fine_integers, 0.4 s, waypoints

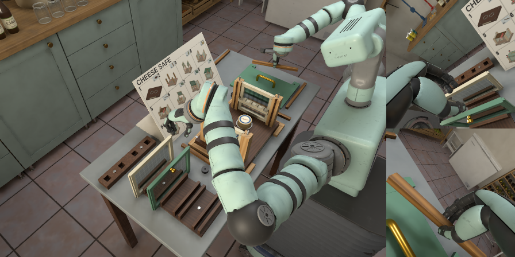R 456 -351 104, 0 -1 -100, 29 -96 1, 9, tips 13 28 104, 20 50 105, 6 50 105. L 457 356 278, 0 0 -100, -96 -28 0, 26, tips 12 -20 105, 20 -59 106, 6 -58 105. Base. Camera 99 760 917, 40 -52 -76, -80 -60 0
45572,-35070,10450,30979,4617,42,909,1269,2840,10426,2024,4972,10526,576,5047,10515,45700,35611,27778,25120,-18834,-8,2625,1229,-1975,10497,2009,-5886,10595,570,-5835,10542,0,0,0

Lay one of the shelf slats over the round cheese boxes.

44941,-22960,18402,29699,10152,-12,0,1380,4137,10015,1886,4248,10264,517,4365,10228,45669,35637,27792,25114,-18836,-6,2639,1244,-1916,10495,2012,-5891,10593,568,-5840,10539,0,-1,0
